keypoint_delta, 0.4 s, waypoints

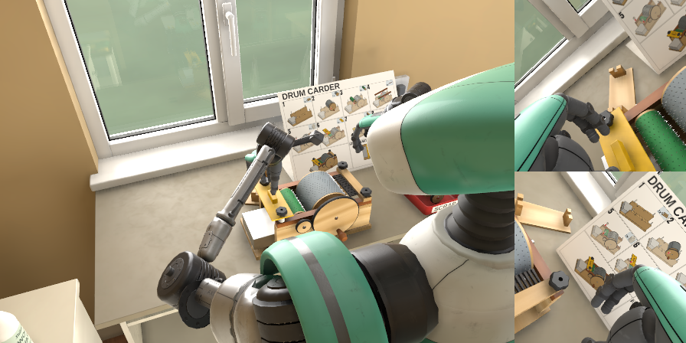R 284 642 949, 0 100 -1, -70 1 72, 36, tips 15 22 125, 24 72 125, 6 73 125, -10 40 66, -21 39 60. L 0 631 801, 0 100 -1, 28 -1 -96, 37, tips 16 -21 124, 24 -72 126, 6 -72 125, -10 -40 66, -22 -39 59. Base. Camera 1655, -3 59 80, 100 5 0

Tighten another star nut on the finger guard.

R500500500503500496497500503t500500500i500500500m501500500r500500500l500500500 L490500526524500508475500491t500500500i500500500m500500500r500501499l500500499 B500500500
